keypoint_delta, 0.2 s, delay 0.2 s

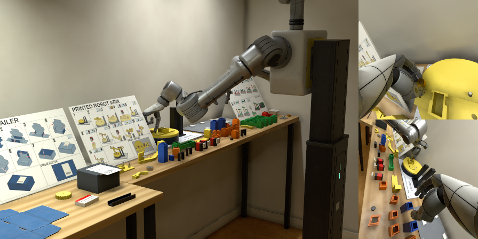R 228 412 2550, 0 100 0, -97 0 -22, 43, tips 14 21 134, 26 80 135, 7 80 135, -11 43 71. L -145 518 2324, 1 100 2, 100 -1 8, 24, tips 15 -31 134, 25 -71 134, 6 -70 134, -11 -45 64. Base. Camera 604, 0 20 98, 100 0 0

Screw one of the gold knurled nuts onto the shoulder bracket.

R500500501505501501496501499t500500500i500500500m500501500r500500500 L502499506485500514509499475t500501500i500501501m501500501r500502508 B500500500
